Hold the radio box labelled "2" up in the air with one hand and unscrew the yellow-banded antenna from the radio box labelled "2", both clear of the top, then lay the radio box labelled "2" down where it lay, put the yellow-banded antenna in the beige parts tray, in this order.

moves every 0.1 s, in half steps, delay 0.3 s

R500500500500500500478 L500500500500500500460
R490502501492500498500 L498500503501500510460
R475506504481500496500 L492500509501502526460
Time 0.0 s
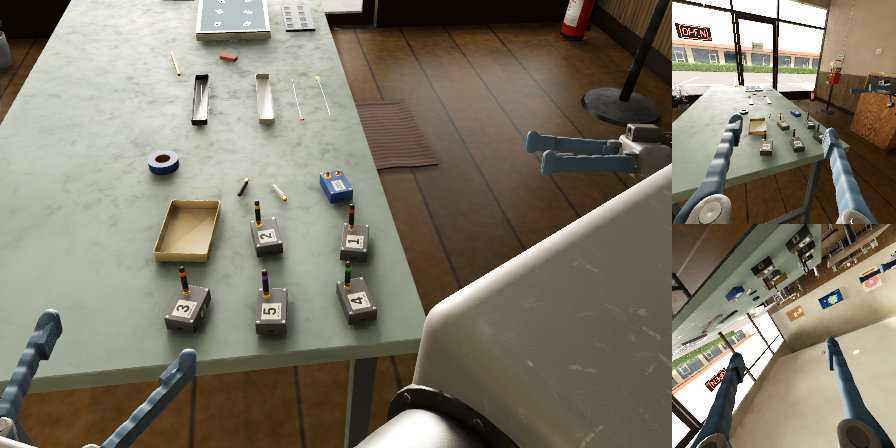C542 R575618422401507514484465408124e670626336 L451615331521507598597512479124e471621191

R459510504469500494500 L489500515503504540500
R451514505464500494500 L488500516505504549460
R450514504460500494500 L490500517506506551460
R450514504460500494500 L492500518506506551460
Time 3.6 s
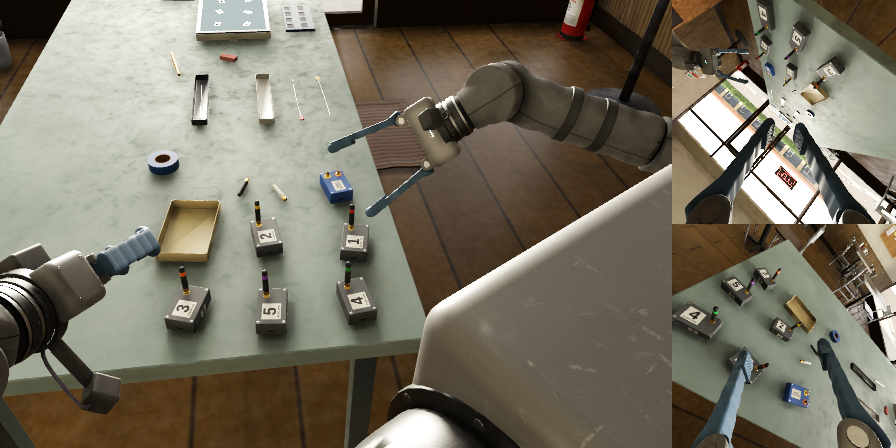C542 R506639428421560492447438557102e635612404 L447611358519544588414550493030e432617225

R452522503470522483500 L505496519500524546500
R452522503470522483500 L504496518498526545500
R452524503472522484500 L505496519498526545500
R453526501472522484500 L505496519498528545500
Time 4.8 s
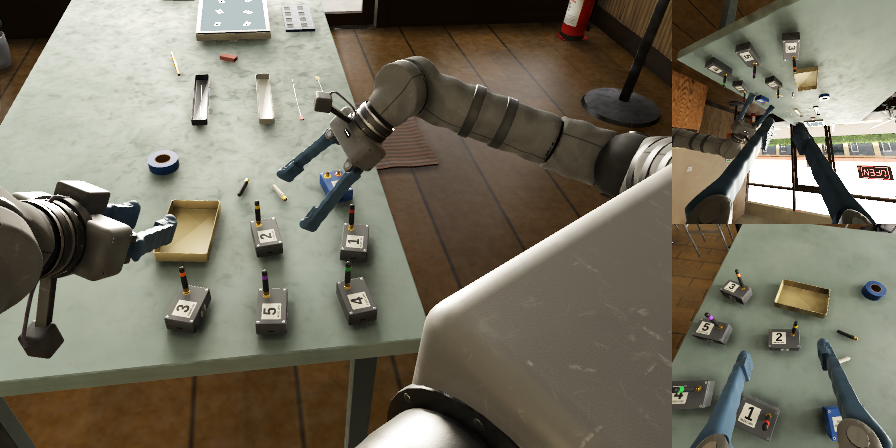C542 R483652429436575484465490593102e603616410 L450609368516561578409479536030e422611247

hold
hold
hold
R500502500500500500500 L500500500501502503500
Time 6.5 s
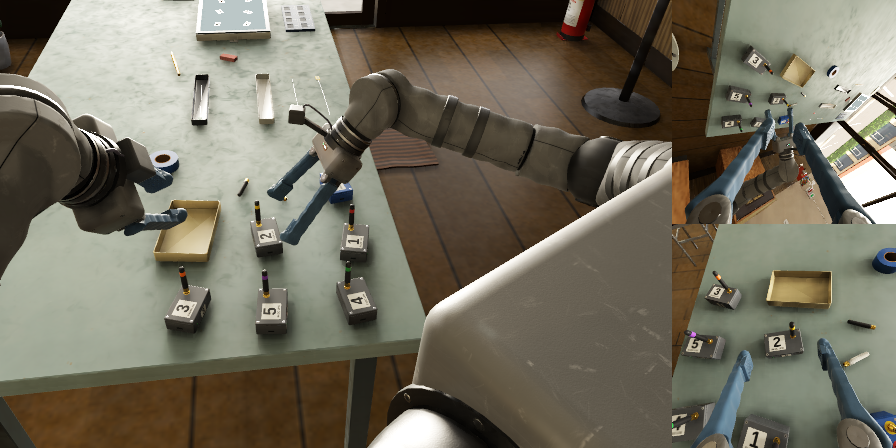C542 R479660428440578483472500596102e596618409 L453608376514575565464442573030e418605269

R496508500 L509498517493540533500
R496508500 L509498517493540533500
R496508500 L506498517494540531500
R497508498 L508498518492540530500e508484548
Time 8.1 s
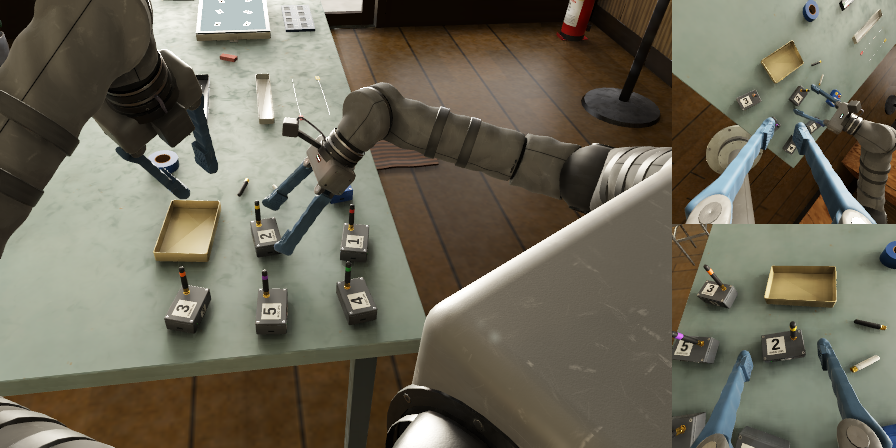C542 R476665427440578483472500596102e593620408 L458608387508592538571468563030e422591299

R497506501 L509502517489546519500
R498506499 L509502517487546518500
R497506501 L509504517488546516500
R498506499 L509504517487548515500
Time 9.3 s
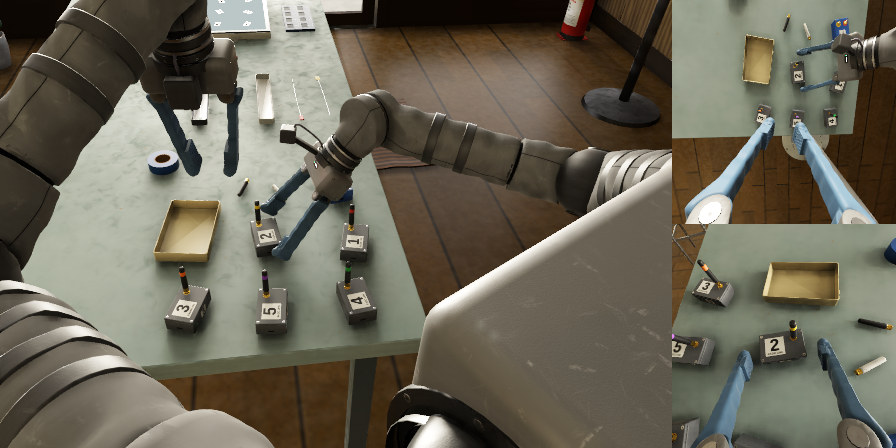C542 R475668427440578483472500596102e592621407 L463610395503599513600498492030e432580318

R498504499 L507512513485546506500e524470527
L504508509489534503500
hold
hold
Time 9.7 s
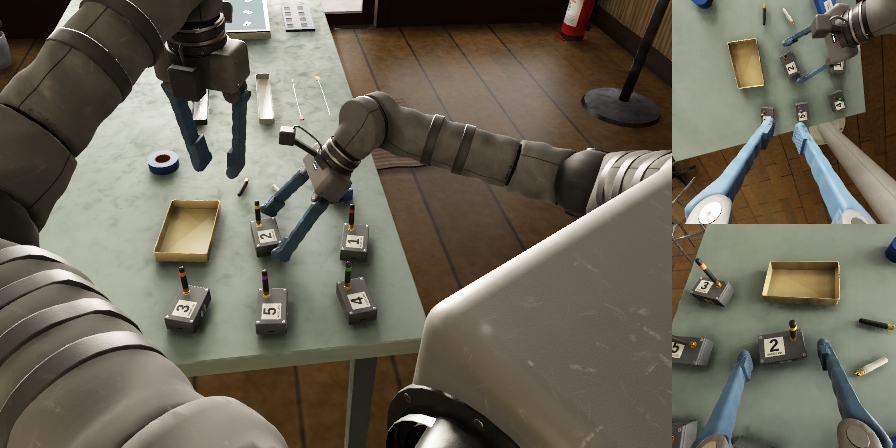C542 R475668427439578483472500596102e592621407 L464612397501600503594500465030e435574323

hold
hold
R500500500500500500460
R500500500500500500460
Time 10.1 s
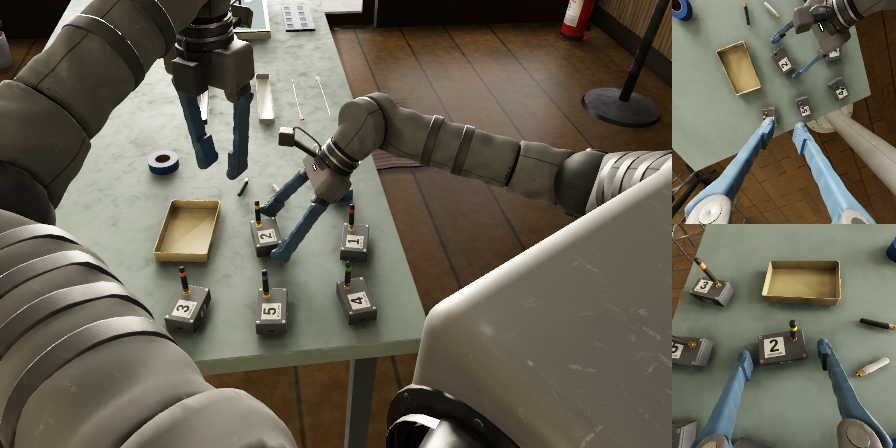C542 R475668427440578483472500596102e592622406 L464612398500600500589499455030e437573324

R500500500500500500460
hold
R500500500500500500460
R500500500500500500460
R500500500500500500490
R500500500500500500490
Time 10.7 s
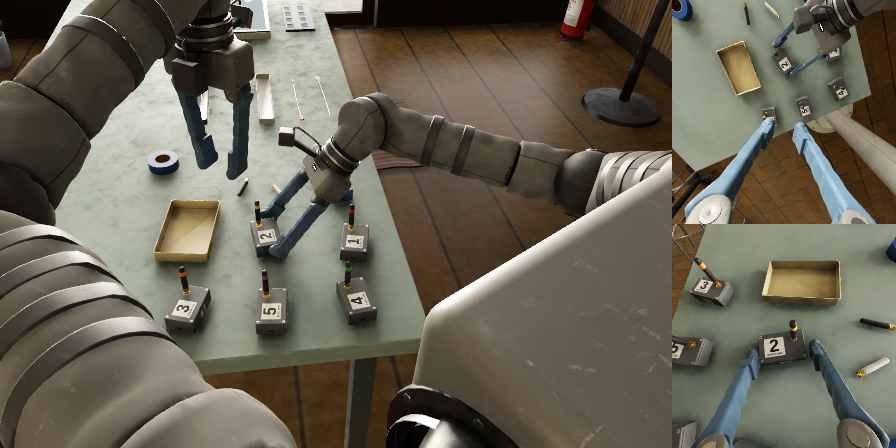C542 R475668427440578483472500596069e592622406 L464612398500600500589499455030e436573324

R500496500500500500490 L501500503500502500500
R501476498 L509502517500512500500
R500450496500496500500 L518504533500524500500
R502428492501484498500 L528506548500534500500
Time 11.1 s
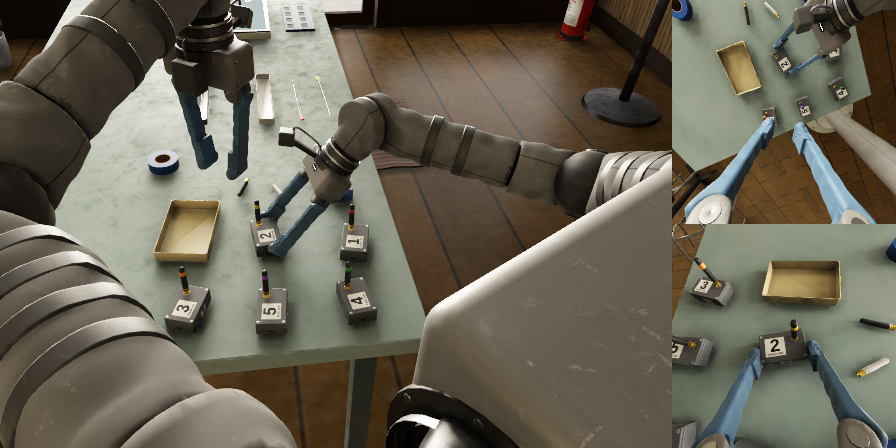C542 R475668427440578483472500596069e592622406 L464612398500600500589499455030e436573324

R503420486499470497500 L531506554502538501500
R506418478499458497500 L530510556502540501500
R510422469499452497500 L530514553502540501500
R515430458500452500500 L526528544502540501500
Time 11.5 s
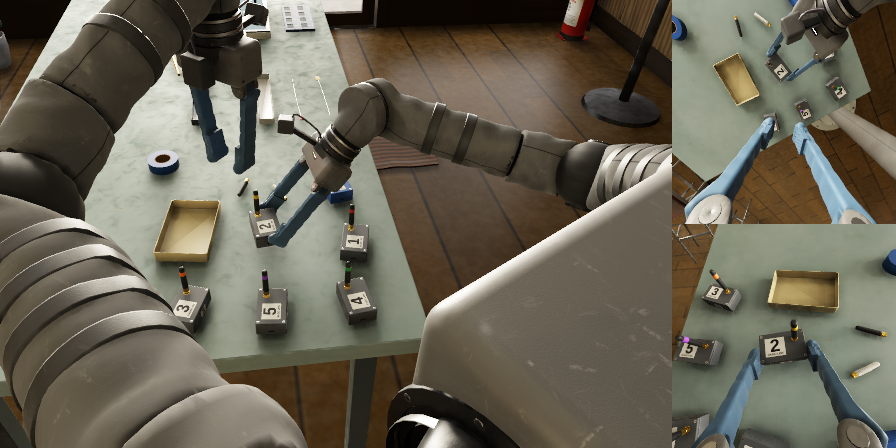C542 R475659426441578479466499594069e591617410 L468613405501600499581499441030e443575330

R517440450499454502500 L519540531502538501500
R517456445497460501500 L510546519502534501500
R514470451497466501500 L504544509502530501500
R508482465497478501500 L503530504
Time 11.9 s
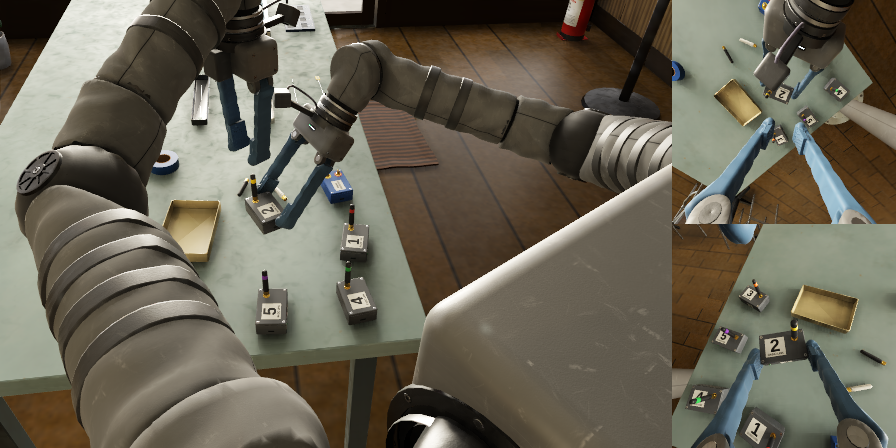C542 R477647420449579465443499582069e588608414 L472617412500600499566499424030e452579336

R506492481
L500506500500504500500
R501500498
hold
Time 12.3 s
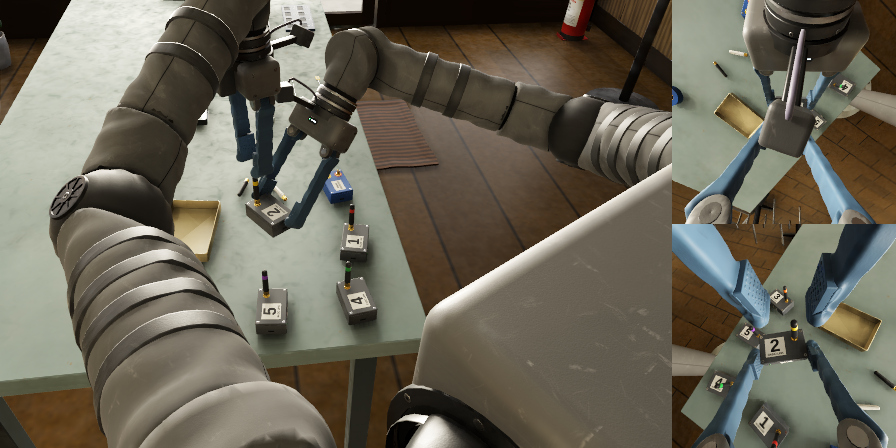C542 R479644413455578457431500573069e587605415 L473622414500600500555500417030e455585337

hold
hold
L500522500500504500489
L500542500500508500500
L500556500500512500500
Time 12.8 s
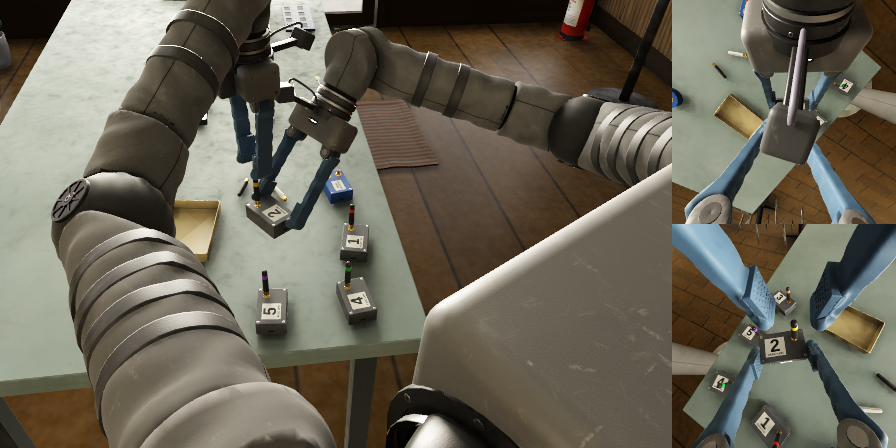C542 R479644413455578456431500572069e587605415 L473623414500600500554500416030e455585337

L500554500500512500500
L500536500
L500520500
hold
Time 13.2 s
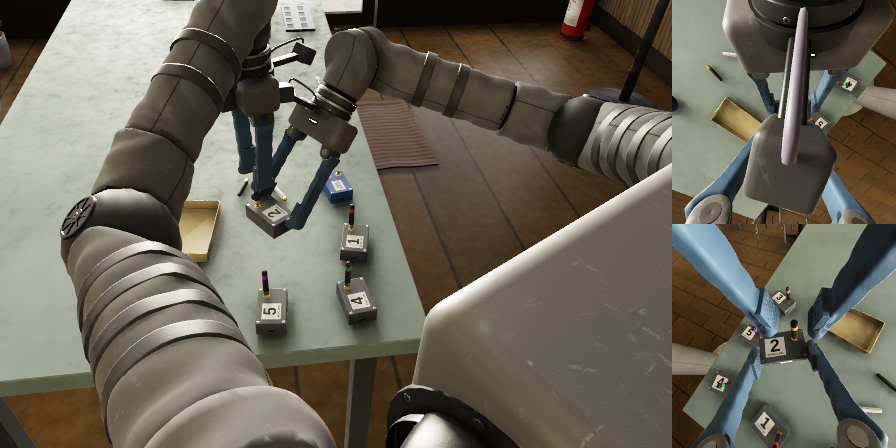C542 R479644413455578456431500572069e587605415 L473630414500600500550499413030e456591336

hold
hold
hold
hold
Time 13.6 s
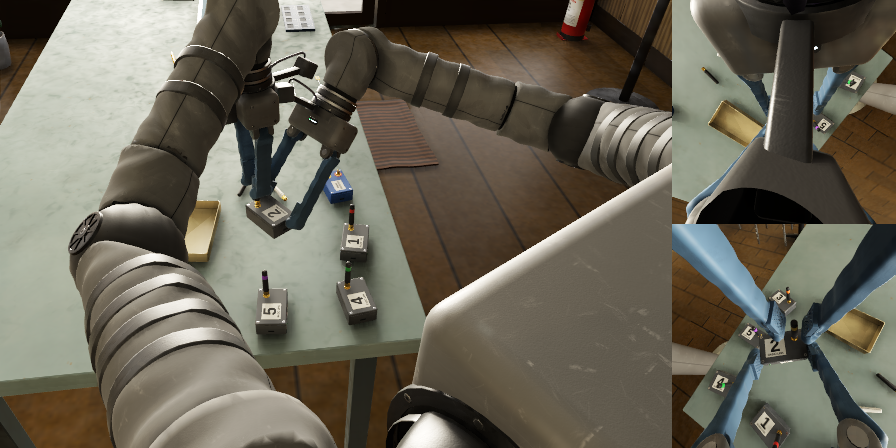C542 R479644413455578456431500572069e587605415 L473632414500600500548500413019e456593336

L500500500500500500481
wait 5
R499500502500500500500
hold
R500500500500502500500 L500498500500476500500
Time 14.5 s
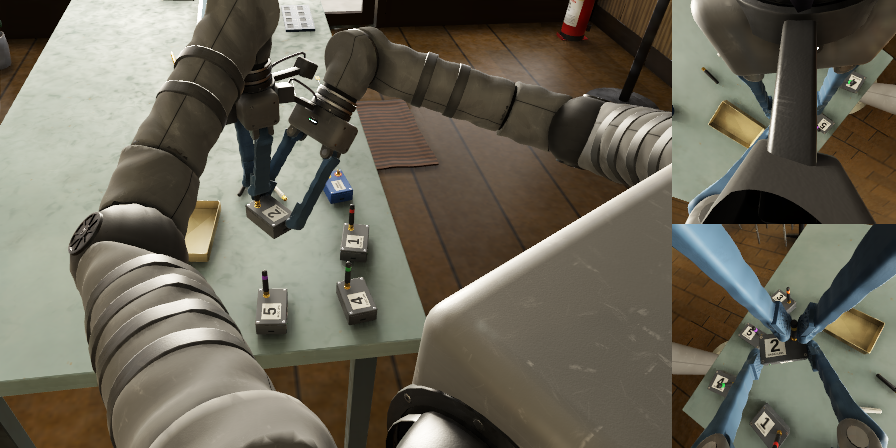C542 R479644413455578456431500572069e587605415 L473633414500600500548500412006e456593336

R500500500500506500500 L500498500500432500500e494488499
R499498497500510500500 L500498500500392500500
R499500497500512500500 L500500500500368500500
R499500497500512500500 L501500498500360500500
R499500497498512499500 L501500498500358500500
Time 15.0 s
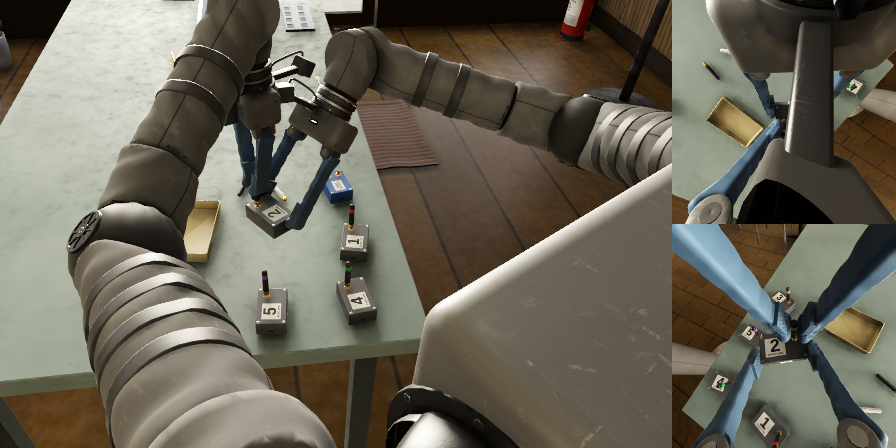C542 R479643413454578457432500573069e588606415 L473632414500600500565500424006e456591336

R498500499498512499500 L501500498500358500500
R498500499500512500500 L500500500498356499500
R498500499500512500500 L500500500498356499500
R500498500500512500500 L503498499500356500500
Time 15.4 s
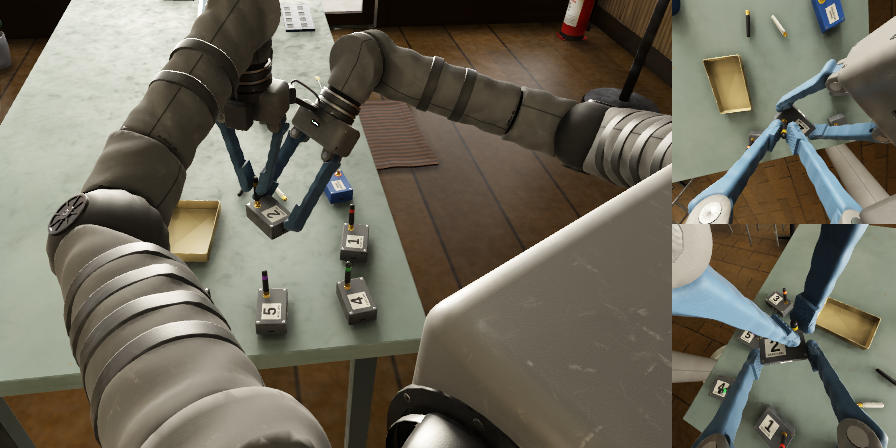C542 R479643412451578460437500577069e590608415 L472632414500600500600500491006e452586335

R498498499500510500500 L503498499500356500500
R498500499500510500500 L501500498500358500500
R498500499498512499500 L501500498498358499500
R499500497499512497500 L503500499498358499500
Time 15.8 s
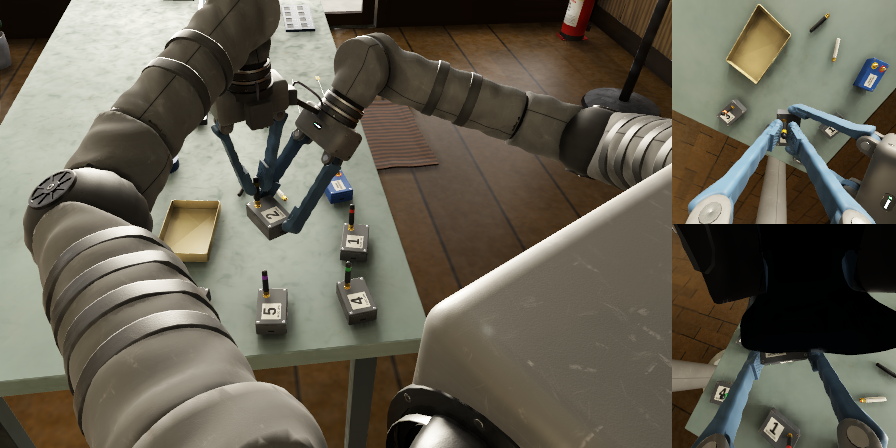C542 R479643412448577464442500581069e592609414 L472632414500600500575500566006e450580334

R498498499501512498500 L503498499499356502500
R498498499501512498500 L502500501499356502500
R497500498500512500500 L503500499500356500500
R497500498500512500500 L503500499500356500500
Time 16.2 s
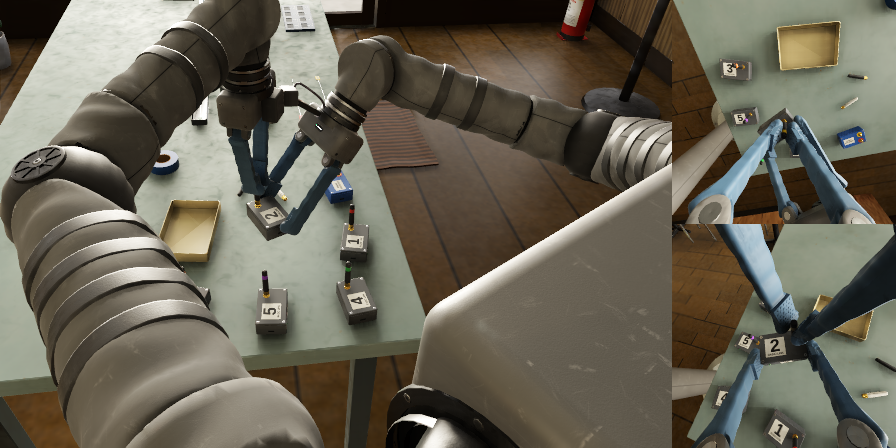C542 R479644411446578467447500585069e594610413 L472632414500600500504500600006e448575334

R497500496500512500500 L501500498500356500500
R497498496500512500500 L503498499498358499500
R498498499501510498500 L502498501500358500500
R497498498501510498500 L502498501500358500500
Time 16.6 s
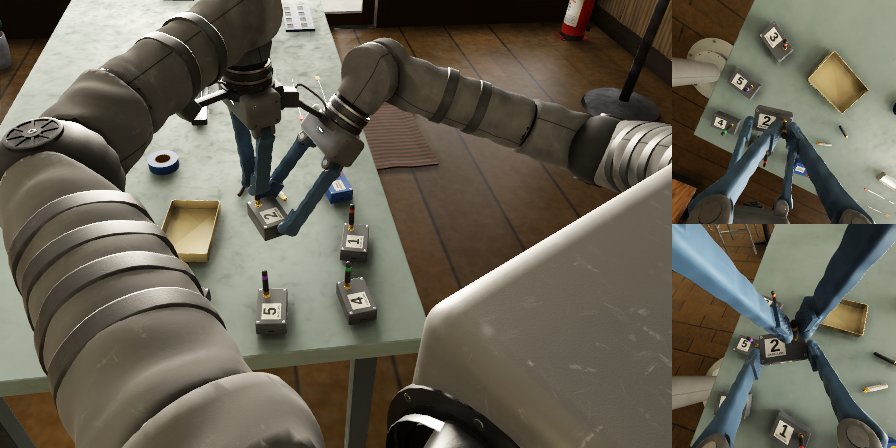C542 R479644411444577471453500588069e595612413 L472632414500600500430500571006e447569334

R497500498500510500500 L500498500500356500500
R497500496500512500500 L501498498500356500500
R497500496498512499500 L501498498500356500500
R499500497499512497500 L502498501500356500500
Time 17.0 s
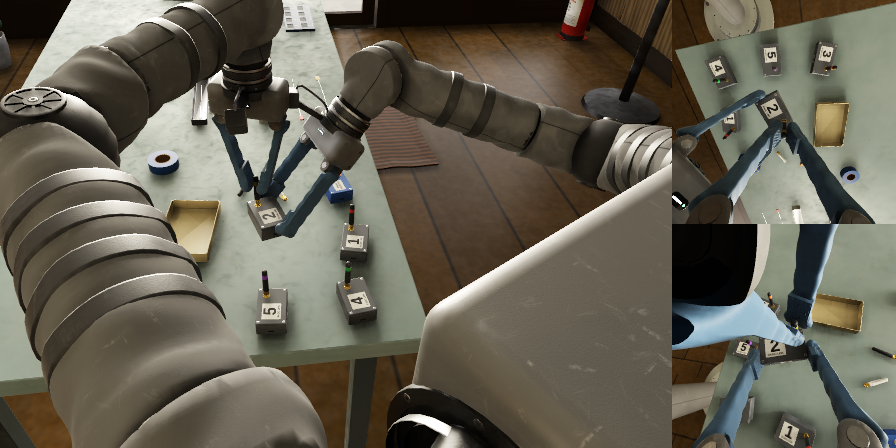C542 R479643411442578474459500591069e596613412 L472632414500600500400500499006e448562334

R498500499501510498500 L500498500500356500500
R498500499500510500500 L500498500500358500500
R498500499500510500500 L500496500499358502500
R499500497498512499500 L501496498499358502500
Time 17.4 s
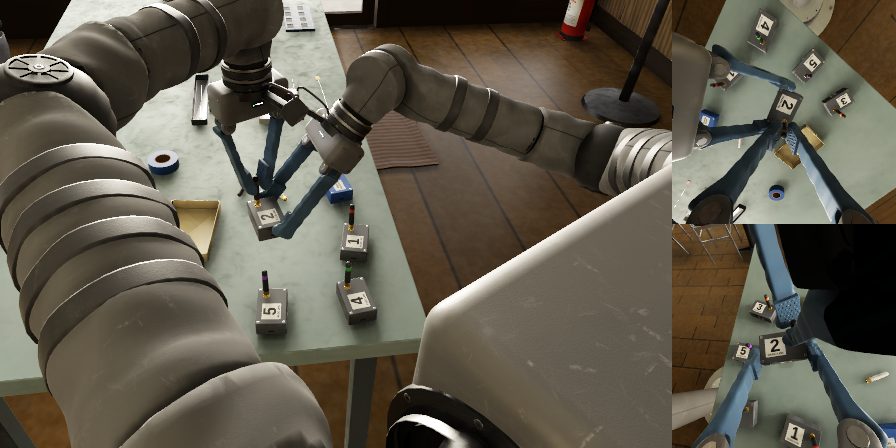C542 R478643410441578478465500594069e597614412 L473632414500600500432500427006e449556334

L500496500499380502500
R498502499499506497500 L500498500500424500500
L500498500500464500500
hold
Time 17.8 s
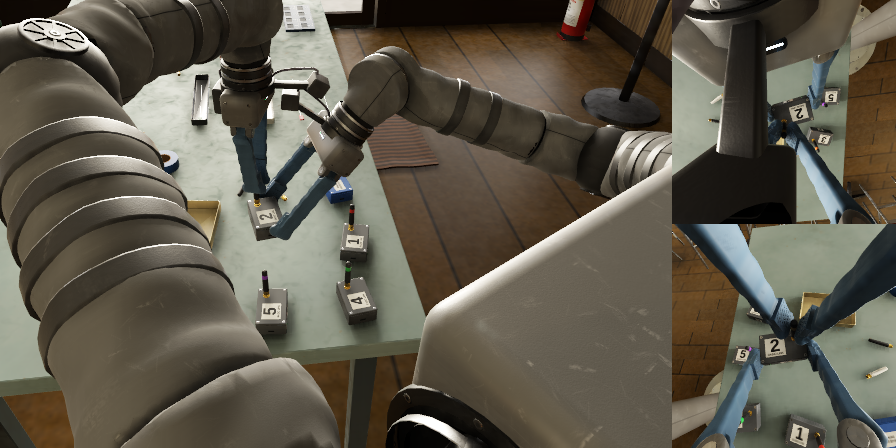C542 R478643410439577482471500596069e598615411 L473632414500600499506499400006e452550335

L501498498
hold
L501498498500502500512
hold
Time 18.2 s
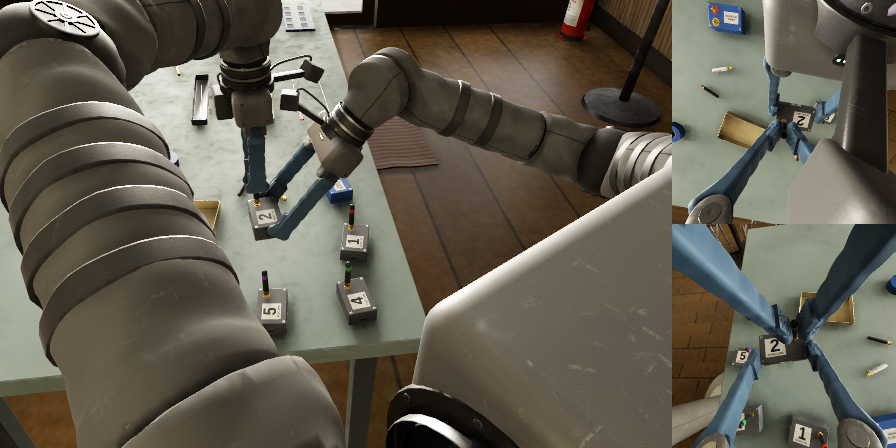C542 R478643410439578483472500596069e598615411 L472632414500600500530500405006e452549335

hold
R500500500500500500500
L500500500500508500500
R502500501500498500500 L500500500500546500500
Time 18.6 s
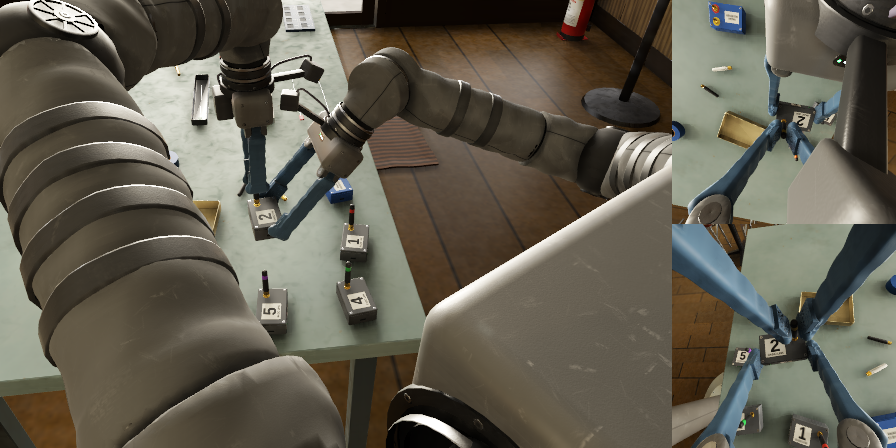C542 R478643410440578483472500596069e597615411 L473632414500600500530500404018e452549335

R502500501500494500500 L500502500500588500500
R502500501500490500500 L500502500500622500500e488532500
R502500501500488500500 L499502502500636500500
R502500501500488500500 L497500501500642500500
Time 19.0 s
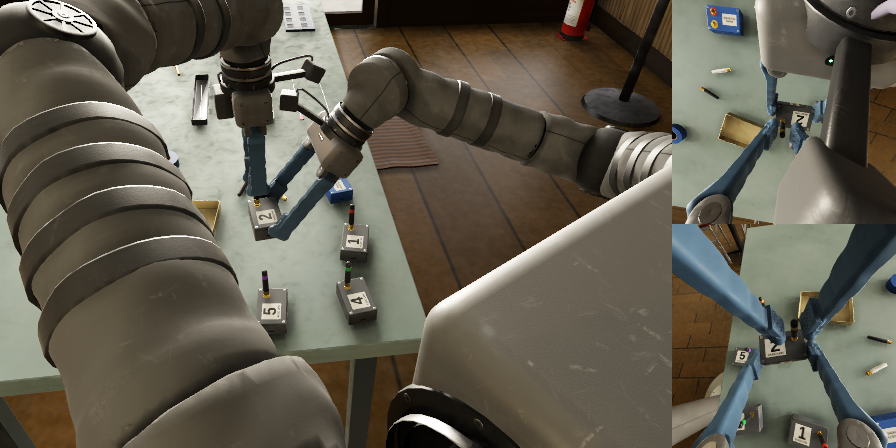C542 R478643410440578482472500596069e597615411 L473631414500600500517500402018e451550335

R501500503500488500500 L498500499500644500500
R501500503500488500500 L498500499500644500500
R501500503500488500500 L500500500500644500500
R501498503500490500500 L500502500500642500500
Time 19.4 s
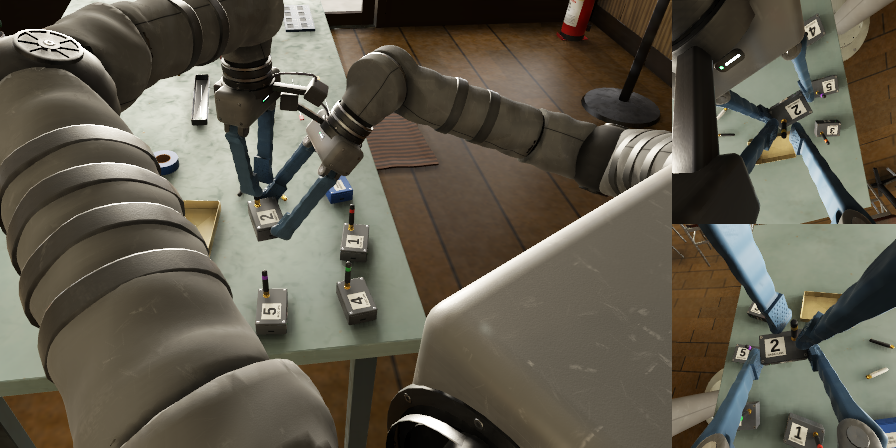C542 R478643410441578479466500594069e597614412 L473632414500600500445500417018e449557334

R501498503500490500500 L500502500500642500500
R503500504500490500500 L500502500500642500500
R501500503500488500500 L500502500500644500500
R501500503500488500500 L500500500500644500500
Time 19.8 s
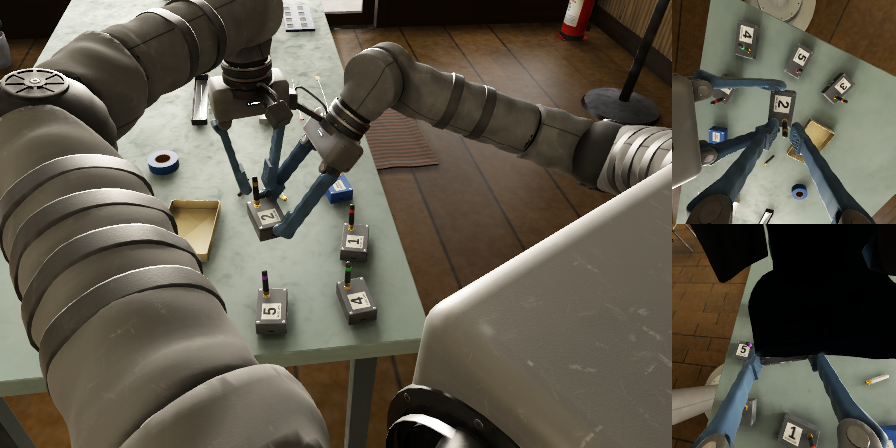C542 R478643411443578475460500592069e596612412 L473632414500600500402500482018e448564334

R501500503500488500500 L500500500500644500500
R502500501500488500500 L500500500500642500500
R503500502500488500500 L502502501500642500500
R501500503500488500500 L499502502500642500500
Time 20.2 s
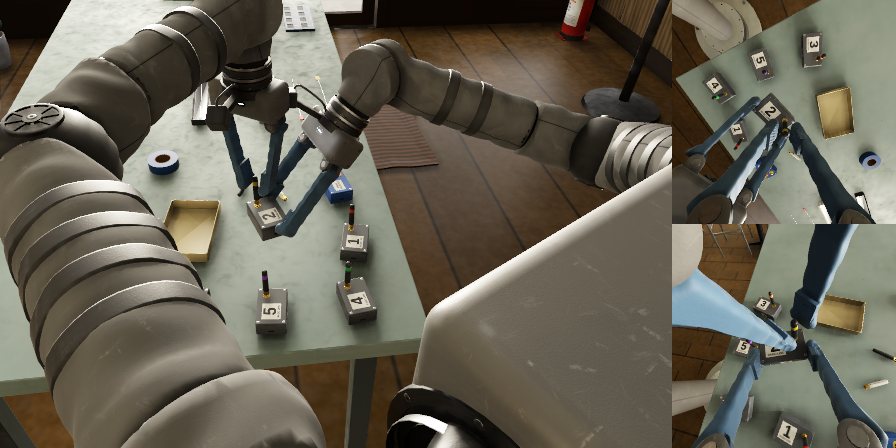C542 R479643411444578471454500589069e595611413 L473632413500600500420500559018e448570334

R501498503500490500500 L500502500501644498500
R501498503500490500500 L500500500501644498500
R501498503499490502500 L500500500500644500500
R501500503500488500500 L502500501500644500500
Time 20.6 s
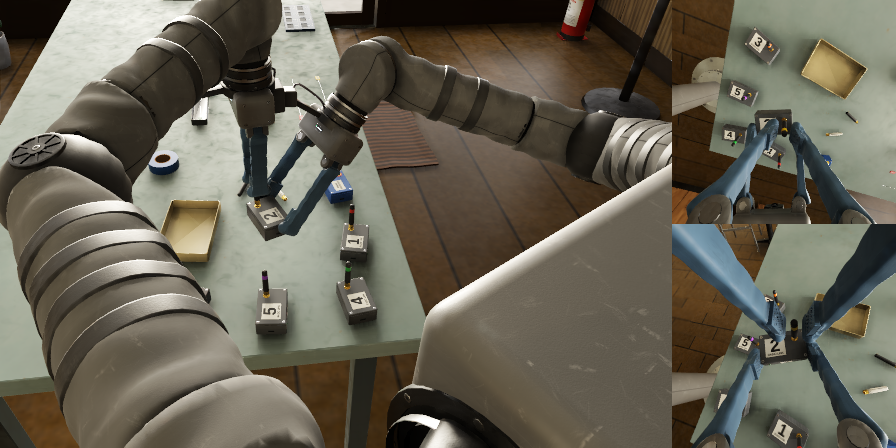C542 R479644411447578467448500585069e593610414 L473632414500600500487500599018e449577334

R501502503500488500500 L502502501500642500500
R499500502500488500500 L500502500500642500500
R501500503500488500500 L500502500503642499500
R501500503500488500500 L500500500503644499500
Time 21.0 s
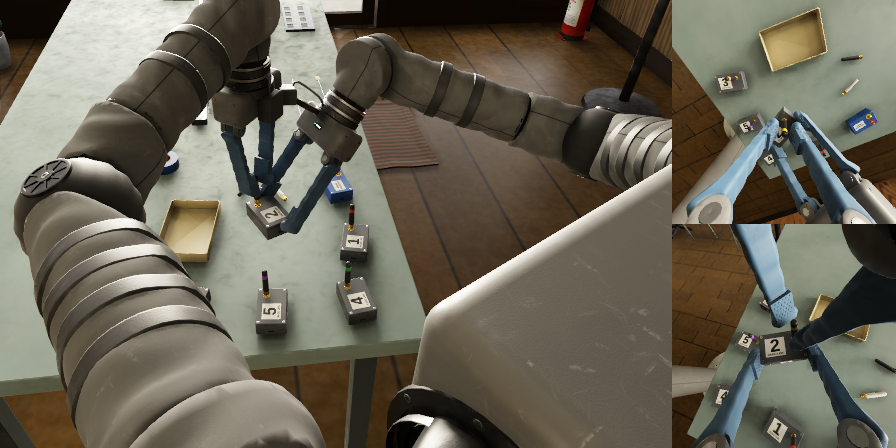C542 R479643412448578464443500582069e592609414 L473632414500600499563500577018e451582335

R501500503500490500500 L500500500500644500500
R501500503500490500500 L500500500500644500500
R501498503500490500500 L500502500500644500500
R501498503500488500500 L500502500500644500500
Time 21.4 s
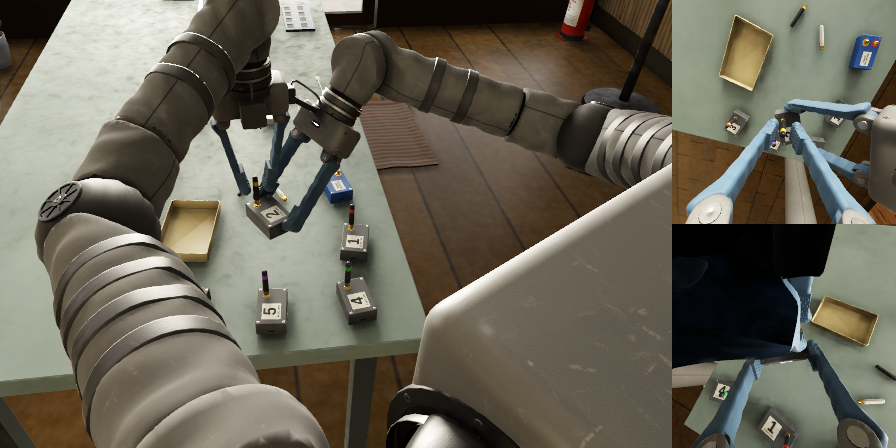C542 R479644412451578461437500578069e590607415 L473632414501600500600499508018e453587335

R501500503500488500500 L500502500500636500500
R501500503 L500500500500598500500
L500500500500554500500
L500500500
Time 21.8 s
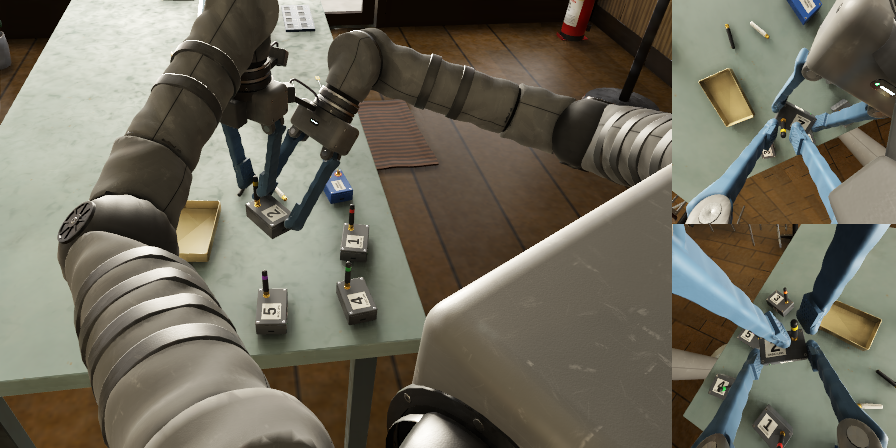C542 R479643413454578458433500574069e588605415 L473632414500600499574499433018e456592336

hold
R500500500
hold
L500500500500500500481
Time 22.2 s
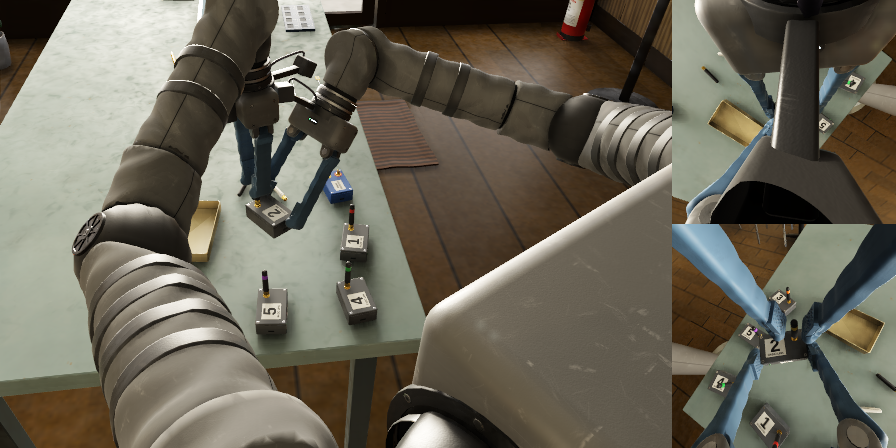C542 R479643413455578456431500572069e587605415 L473632414500600499548499413018e457593336

hold
hold
hold
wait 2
R500500500 L500500500500476500500
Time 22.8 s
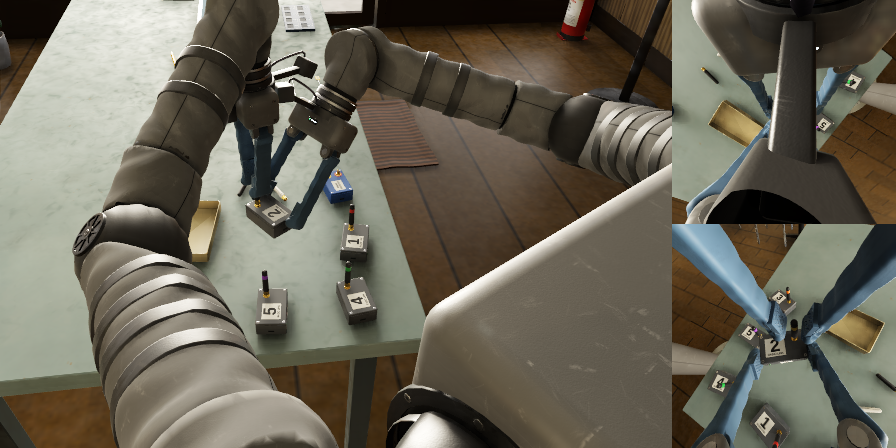C542 R479643413455578457431500572069e588605415 L472632414500600499548499412007e457593336

R500500500500506500500 L500500500500432500500
R499500497500508500500 L500500500500392500500
R499500497500512500500 L500498500500368500500
R499500497498512499500 L501500498499360502500
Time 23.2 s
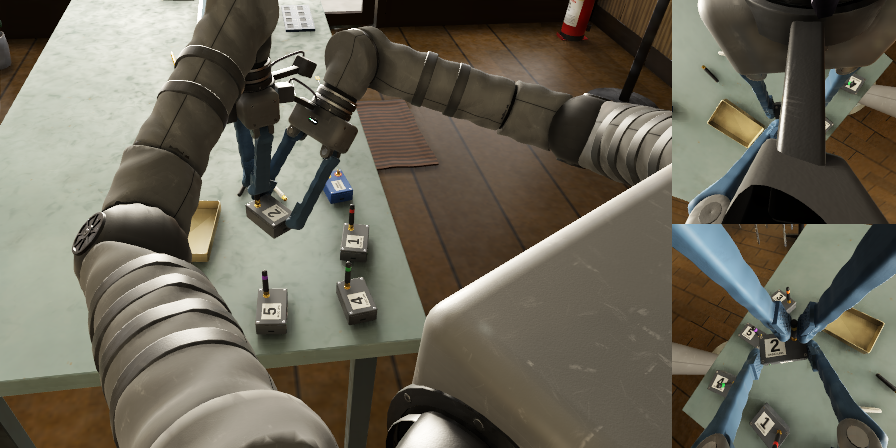C542 R479643413454578457431500573069e588605415 L472632414500600499559499419006e457592336

R499500497498512499500 L501498498500358500500
R499500497500510500500 L501500498500358500500e484472496
R498500499500512500500 L500498500500358500500e486474497
R498500499500512500500 L502500501499356502500
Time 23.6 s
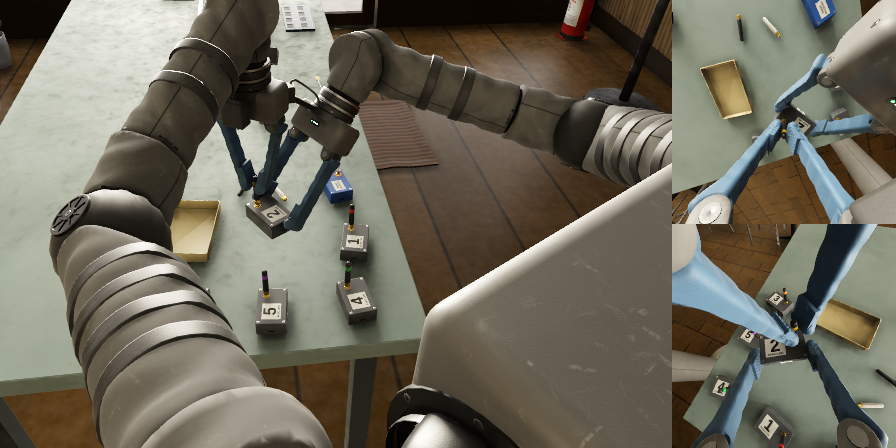C542 R479644412452578460436500577069e590607415 L472632414500600499598500482006e453587335

R500500500500512500500 L502498501499356502500
R498500499500512500500 L503500499500356500500
R498498499501512498500 L501498498500356500500
R497500498499512497500 L501500498500358500500
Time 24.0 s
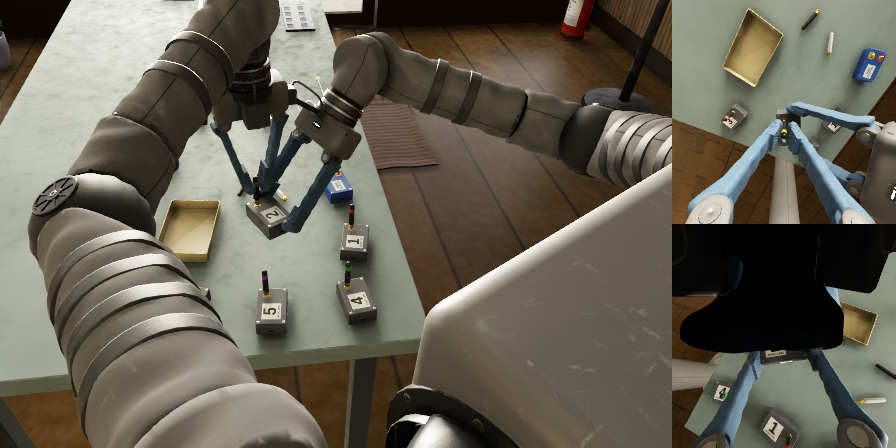C542 R479644412449577463441500581069e592609414 L472632414500600500581500559006e451583335

R498500499499512497500 L501500498498358499500
R498500499498512499500 L503500499498358499500
R498500499500512500500 L503500499498356499500
R498498499500512500500 L503498499499356502500
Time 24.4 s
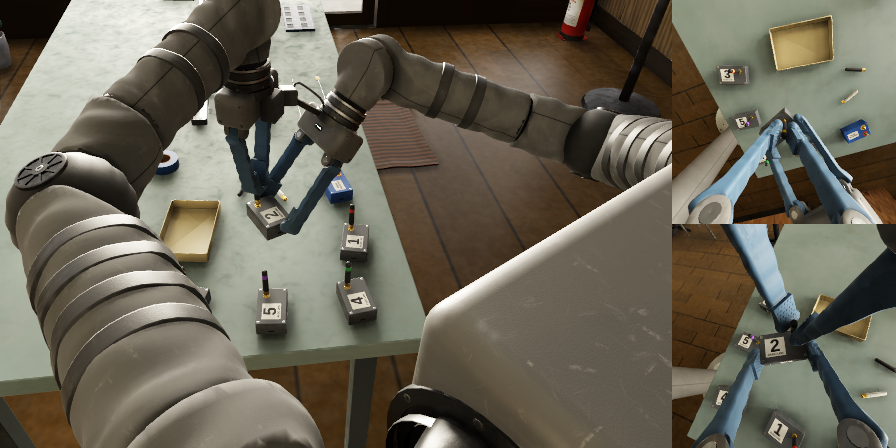C542 R479643411447578466447500585069e593610414 L472632414500600500514500599006e448577334

R498498499501510498500 L503498499499356502500
R497500498501510498500 L501500498500356500500
R497500498501512498500 L500500500500356500500
R497500496500512500500 L501500498498358499500
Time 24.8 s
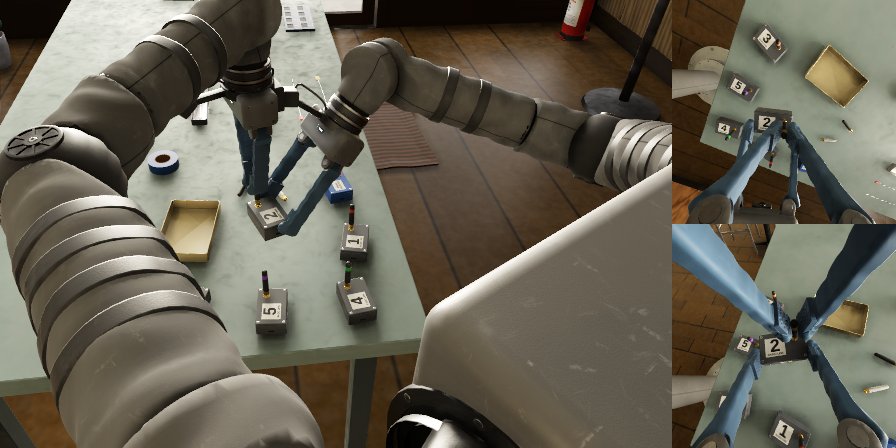C542 R479643411444577470452500588069e595611413 L472632414500600500438500578006e448571334

R498498499500512500500 L502498501498358499500
R498498499500510500500 L503498499500358500500
R497500498500510500500 L500498500500356500500
R497500496500512500500 L500498500500356500500
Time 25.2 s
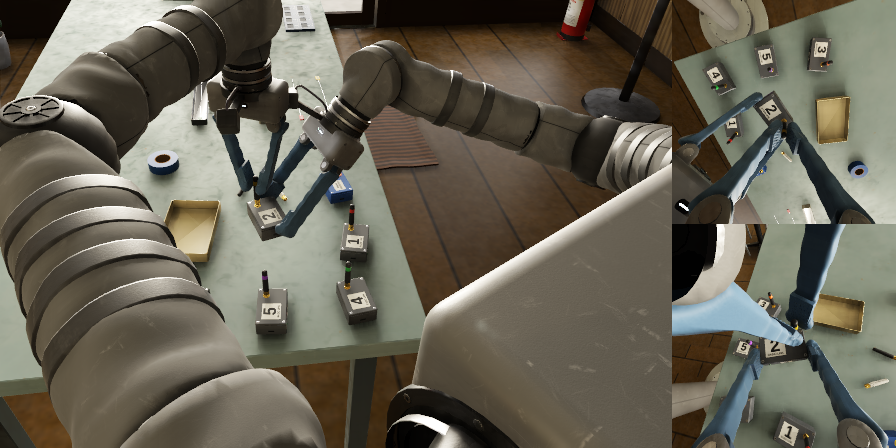C542 R479643411443578474458500591069e596612413 L472632414500600500400500509006e448565334

R499500497500512500500 L501498498500356500500
R499500497499512497500 L500496500500356500500
R498500499499510497500 L500496500499358502500
R498502499499512497500 L500496500500358500500e517454503
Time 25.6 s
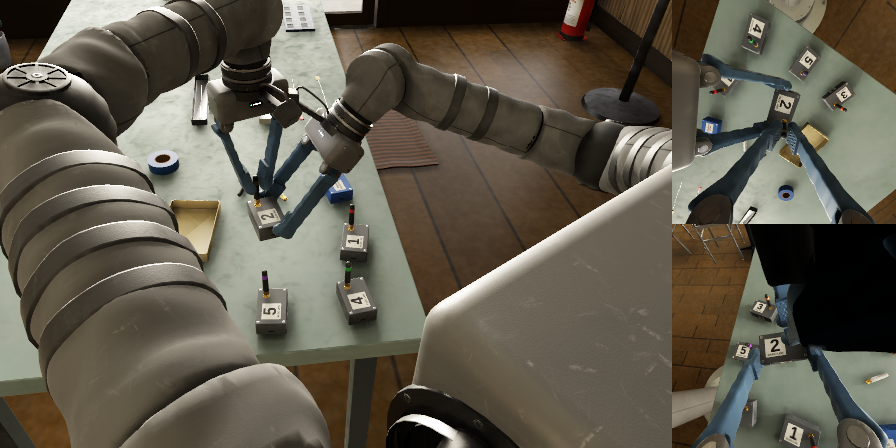C542 R478643410441577478464500593069e597613412 L472632414500600499425500434006e449558334

R498502499500512500500 L500496500499356502500e520452502
R498502499500510500500 L501496498499380502500e517458503
L501496498499424502500
R500502500
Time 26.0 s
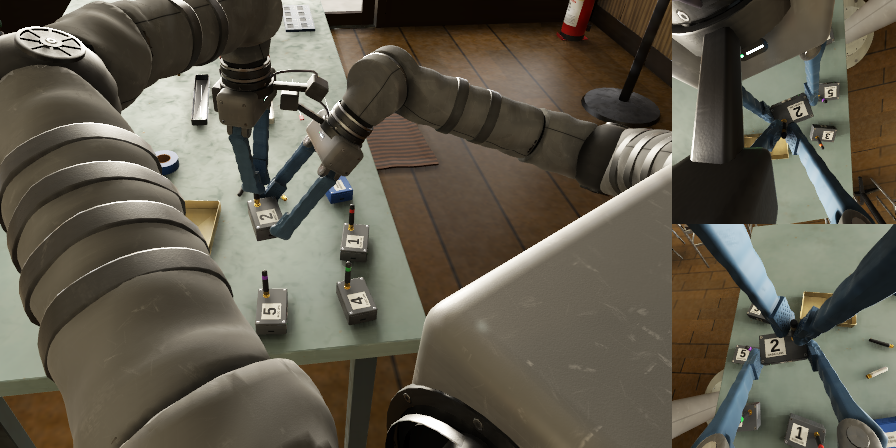C542 R478643410440578481470500595069e598614411 L472632414500600500496500400006e451552335

L501498498500490500500
hold
L500498500500500500500
L500498500500500500512
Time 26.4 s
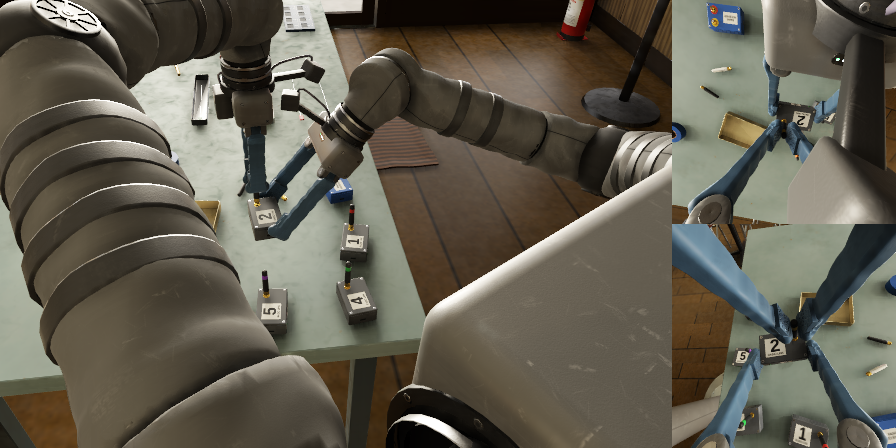C542 R478643410439577483472500596069e598615411 L473631414500600499529499404006e453548335

hold
hold
hold
hold
hold
